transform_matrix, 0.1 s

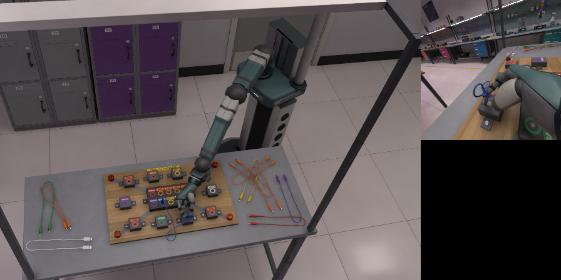R 775 448 65, 24 76 -60, 96 -28 2, 3, tips 14 34 124, 16 60 125, 6 45 63. Base. Camera 1409 1263 1846, -42 -48 -77, -83 55 10
matrix: 0.154 0.958 0.240 0.775 0.585 -0.284 0.760 0.448 0.797 0.023 -0.604 0.065; gripper: 0.003; thumb: 0.014 0.034 0.124; index: 0.016 0.060 0.125; middle: 0.006 0.045 0.063
base: 0.000 0.000 0.000

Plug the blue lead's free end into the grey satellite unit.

matrix: 0.154 0.958 0.241 0.774 0.585 -0.285 0.760 0.451 0.796 0.024 -0.604 0.064; gripper: 0.000; thumb: 0.017 0.059 0.114; index: 0.020 0.037 0.115
